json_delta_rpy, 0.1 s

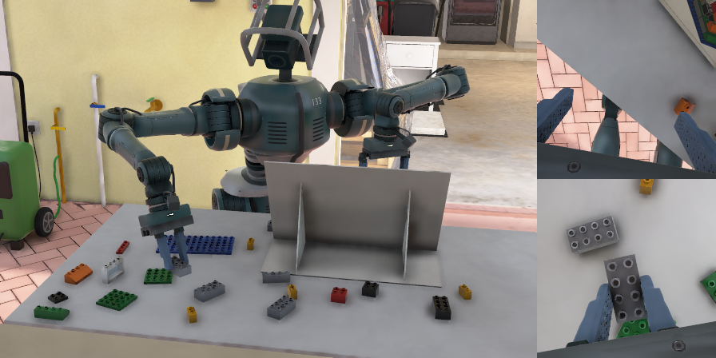R 519 -460 64, 35 12 -93, 34 -94 1, 31. L 389 138 140, -1 -1 -100, 0 -100 1, 110. Base. Camera 1867 -756 737, -88 34 -33, 36 93 1

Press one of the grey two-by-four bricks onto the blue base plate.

{"right": {"position": {"x": -14.5, "y": 11.7, "z": -0.3}, "rotation": {"roll": 0.1, "pitch": 0.0, "yaw": 3.9}, "grip": 0.00}}
